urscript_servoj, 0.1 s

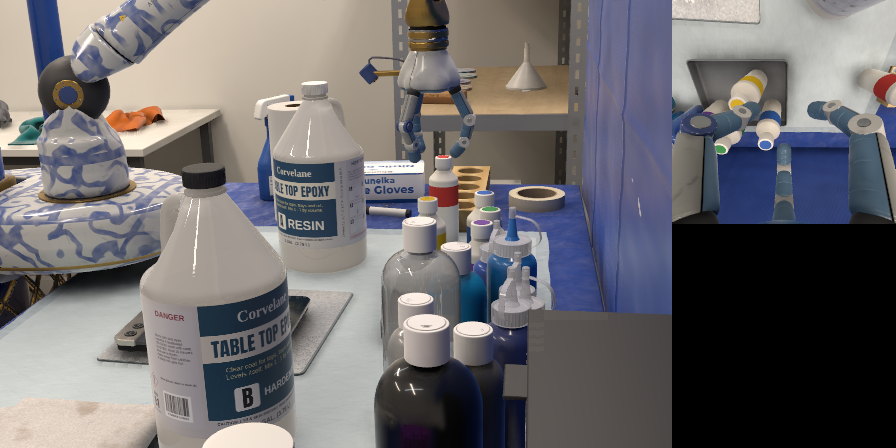R joints -17 47 -35 65 26 75 -75, 636 -12 220, 0 0 -100, 51 86 0, 58, tips 0 -37 147, 32 18 146, -32 19 146. Torso joints 579. Base. Camera 758 -1303 503, -20 94 -29, 98 19 -5
servoj([-0.2963, 0.8285, -0.6098, 1.1298, 0.4511, 1.3104, -1.3049])
rq_move(151)
set_thumb([0.000, -0.037, 0.147])
set_index([0.032, 0.018, 0.146])
set_middle([-0.032, 0.019, 0.146])
set_torso([0.579])
set_base([0.000, 0.000, 0.0000])

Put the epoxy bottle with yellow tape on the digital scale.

servoj([-0.2128, 0.8493, -0.5940, 1.1527, 0.4505, 1.2627, -1.3859])
set_index([0.031, 0.019, 0.146])
